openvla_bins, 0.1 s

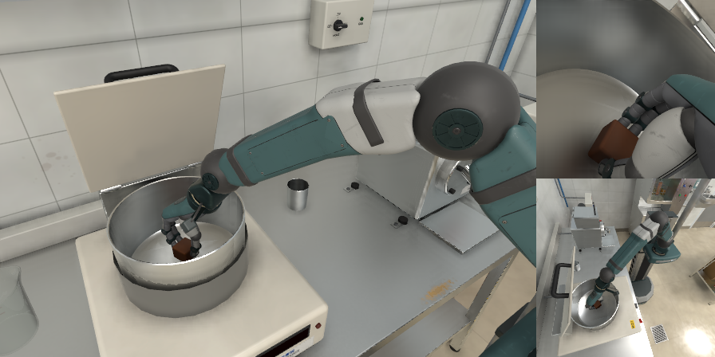R -174 142 729, 1 87 50, -83 -27 49, 35, tips 16 22 124, 21 72 125, 4 72 125. Camera 713, 1 -82 -57

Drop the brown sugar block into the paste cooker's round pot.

127 131 130 128 128 128 55 128 128 128 128 128 128 128 128 128
